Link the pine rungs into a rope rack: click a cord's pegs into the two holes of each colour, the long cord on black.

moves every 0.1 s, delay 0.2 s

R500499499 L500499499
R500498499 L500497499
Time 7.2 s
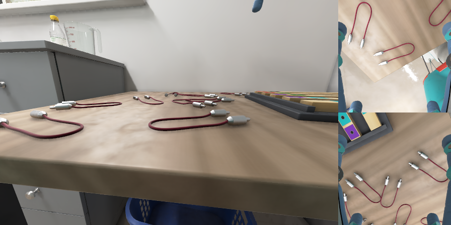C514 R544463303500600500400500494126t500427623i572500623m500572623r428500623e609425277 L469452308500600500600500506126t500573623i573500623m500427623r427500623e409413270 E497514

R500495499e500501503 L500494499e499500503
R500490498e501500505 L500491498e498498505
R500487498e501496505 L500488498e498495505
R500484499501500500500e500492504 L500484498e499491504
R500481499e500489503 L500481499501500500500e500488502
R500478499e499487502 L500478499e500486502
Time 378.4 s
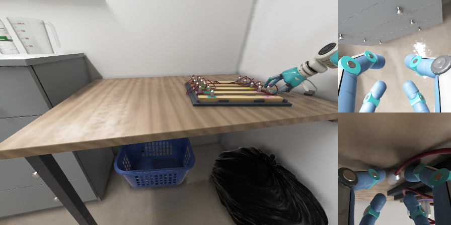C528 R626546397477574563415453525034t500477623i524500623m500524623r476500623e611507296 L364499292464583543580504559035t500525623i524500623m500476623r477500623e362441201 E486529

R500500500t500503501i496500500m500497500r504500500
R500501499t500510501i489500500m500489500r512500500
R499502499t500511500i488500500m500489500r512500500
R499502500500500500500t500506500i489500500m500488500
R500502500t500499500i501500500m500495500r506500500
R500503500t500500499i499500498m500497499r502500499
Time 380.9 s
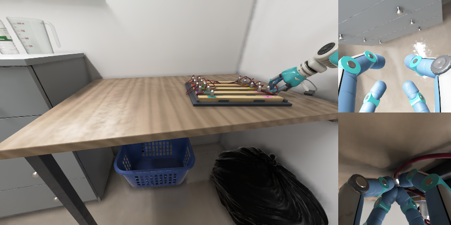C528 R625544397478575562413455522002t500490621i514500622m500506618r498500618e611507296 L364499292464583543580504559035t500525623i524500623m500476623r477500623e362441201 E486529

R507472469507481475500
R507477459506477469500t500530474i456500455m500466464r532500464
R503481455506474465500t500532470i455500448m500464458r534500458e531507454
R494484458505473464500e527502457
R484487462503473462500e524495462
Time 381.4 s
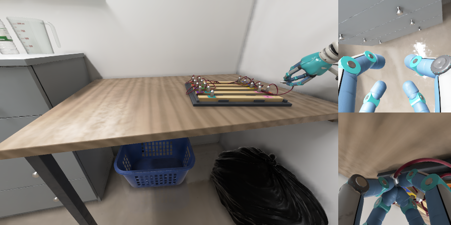C528 R629531381492575565401500487002t500490621i514500622m500506618r498500618e623512280 L364499292464583543580504559035t500525623i524500623m500476623r477500623e362441201 E486529

R473490468502472461500e521489471
R465493472500472461500e517485481
R461495474498473461500e514480490
R460496475497474461500e511477499
R460499479495475462500e506478509
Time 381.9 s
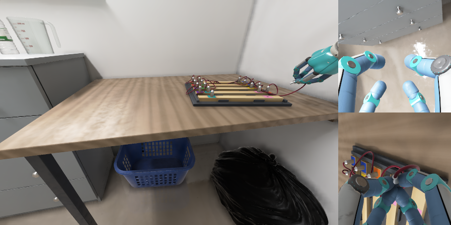C528 R617526363512572569444562445002t500490621i514500622m500506618r498500618e636509262 L364499292464583543580504559035t500525623i524500623m500476623r477500623e362441201 E486529

R460502483494477465500e499483519
R463505488494480469500e493492523
R468507492494484474500
R475505496495489482500
R484503498497493489500
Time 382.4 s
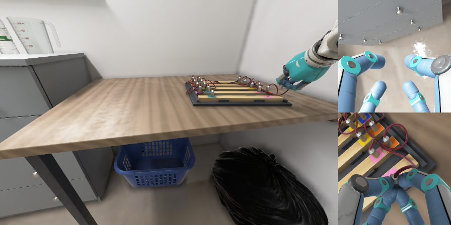C528 R597527354528565571519568429002t500490621i514500622m500506618r498500618e638499268 L364499292464583543580504559035t500525623i524500623m500476623r477500623e362441201 E486529

R492501498
R498499499500499499500
hold
hold
hold
hold
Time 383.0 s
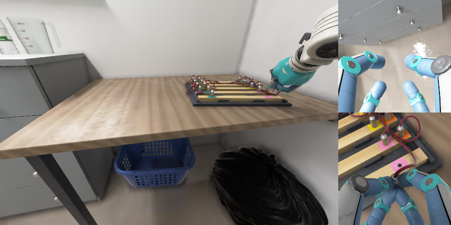C528 R591528353531563571535562429002t500490621i514500622m500506618r498500618e634500275 L364499292464583543580504559035t500525623i524500623m500476623r477500623e362441201 E486529

R508504511
R514509522501500499500
R515513524
R511514519501500500500
R506510510
R502507502501500500500
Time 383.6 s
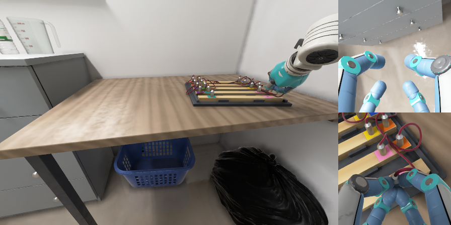C528 R596533362532563571535562430002t500490621i514500622m500506618r498500618e633501275 L364499292464583543580504559035t500525623i524500623m500476623r477500623e362441201 E486529

R501505499
R500503499
R500503499
R500504499
R500504500
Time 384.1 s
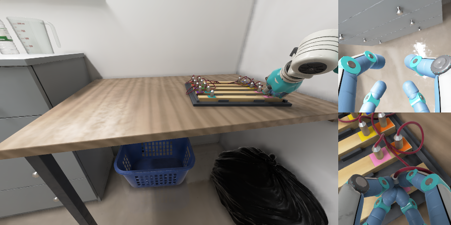C528 R597537363532562572535563431002t500490621i514500622m500506618r498500618e633503275 L364499292464583543580504559035t500525623i524500623m500476623r477500623e362441201 E486529

R500505499
R500504499
hold
hold
R500507499
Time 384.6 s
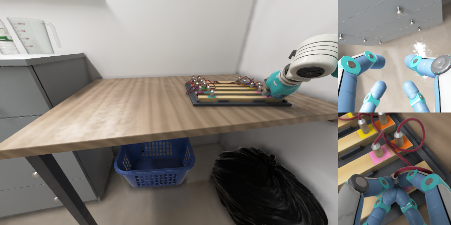C528 R597538363532561572535563431002t500490621i514500622m500506618r498500618e632504275 L364499292464583543580504559035t500525623i524500623m500476623r477500623e362441201 E486529

R500511499
R501512499
R501513499
R501514499
R501514499
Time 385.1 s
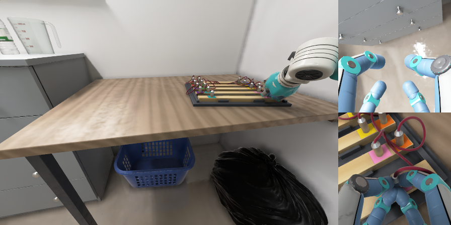C528 R597539364532560573535564432002t500490621i514500622m500506618r498500618e632505275 L364499292464583543580504559035t500525623i524500623m500476623r477500623e362441202 E486529

R501514499
hold
R501505499
R501501499
R501500499
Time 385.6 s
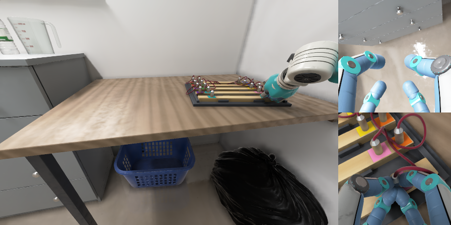C528 R597540364532560573536564432002t500490621i514500622m500506618r498500618e632505275 L364499292464583543580504559035t500525623i524500623m500476623r477500623e362441202 E486529

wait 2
R501500499t500529474i457500455m500467464r531500464
R501499500t500515489i471500479m500482486r515500486
R501498500t500494500i498500497m500508502r489500502
R501497500t500486502i509500500m500518504r479500505
Rt500485502i511500500r480500505
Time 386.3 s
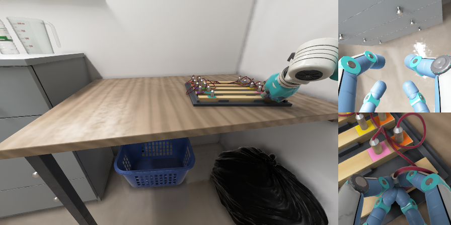C528 R597540363532562572535563431003t500490621i515500623m500507619r497500618e632504275 L364499292464583543580504559035t500525623i524500623m500476623r477500623e362441201 E486529

R500496499t500487502i512500502m500513504
R498495496t500496501i506500501m500507502r493500502
R496493493t500501500i501500501m500503501r494500502
R494488488i498500500m500501500r497500501
R492482485r499500500e502498498
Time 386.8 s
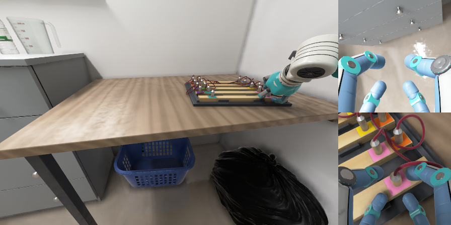C528 R596539362532562572535563430036t500474623i526500623m500524623r477500623e632503275 L364499292464583543580504559035t500525623i524500623m500476623r477500623e362441201 E486529

R493471486501502502500i499500500
R495462490501505505500r501500500
R501460500503510511500
R506463509506515518500
R510471514509521525500
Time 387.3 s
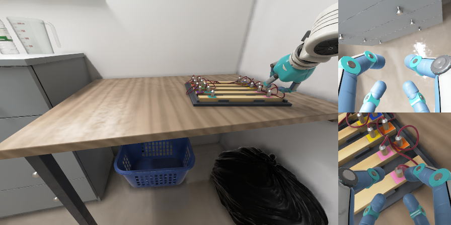C528 R593522357532563571524567430035t500476623i524500623m500524623r476500623e634499276 L364499292464583543580504559035t500525623i524500623m500476623r477500623e362441201 E486529

R511479515510526531500e488519506
R510485509511530534500e485526505
R508489502511531534500e484526504
R506491498511531533500e483525503
R506491497511531532500e481524504
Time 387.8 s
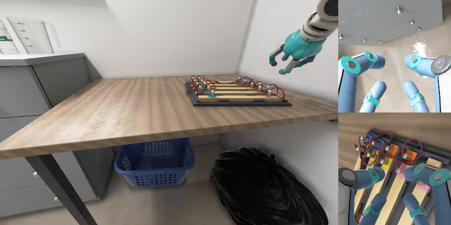C528 R598512362529567568451571450035t500476623i524500623m500524623r476500623e628508279 L364499292464583543580504559035t500525623i524500623m500476623r477500623e362441201 E486529

R506492497510532532500e478523506
R506492497510533533500
R505492497510533533500
R505492496509533531500
R505491496509533531500
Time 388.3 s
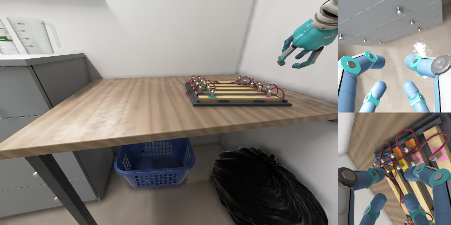C528 R601509361526571565406533502035t500476623i524500623m500524623r476500623e618518281 L364499292464583543580504559035t500525623i524500623m500476623r477500623e362441201 E486529

R506492496509534531500
R506492497508535530500e481505511
R505492497508535530500e504492505
R505492496508536530500e523484498
R506492496508536530500e526481496
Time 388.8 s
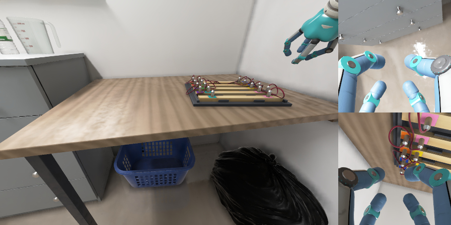C528 R604505359523576561430469565035t500476623i524500623m500524623r476500623e607523287 L364499292464583543580504559035t500525623i524500623m500476623r477500623e362441201 E486529

R505492496508536530500e522482496
R505492496507537530500e519483496
R506493496507537529500e516484497
R506493496507537528500e514485497
R504493497506533525500e512487498
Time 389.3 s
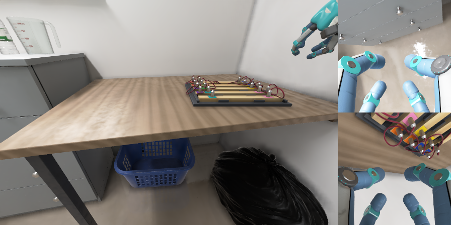C528 R606502357521579557502442581035t500476623i524500623m500524623r476500623e617515285 L364499292464583543580504559035t500525623i524500623m500476623r477500623e362441201 E486529

R503493497505528520500e509489499
R503495498503521515500e506493499
R502496499502513509500e504495499
R501498499501506505500
hold
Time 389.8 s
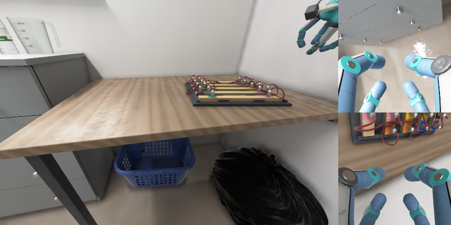C528 R608499356519582554561447559035t500476623i524500623m500524623r476500623e623508284 L364499292464583543580504559035t500525623i524500623m500476623r477500623e362441201 E486529

hold
hold
hold
hold
hold
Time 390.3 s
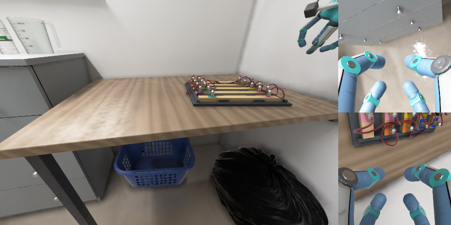C528 R609499356519582554564449557035t500476623i524500623m500524623r476500623e623508284 L364499292464583543580504559035t500525623i524500623m500476623r477500623e362441201 E486529

hold
hold
hold
hold
hold
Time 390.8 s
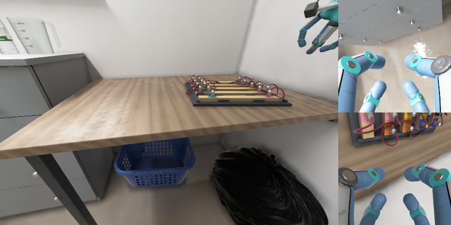C528 R609499356519582554564449557035t500476623i524500623m500524623r476500623e623508284 L364499292464583543580504559035t500525623i524500623m500476623r477500623e362441201 E486529

done
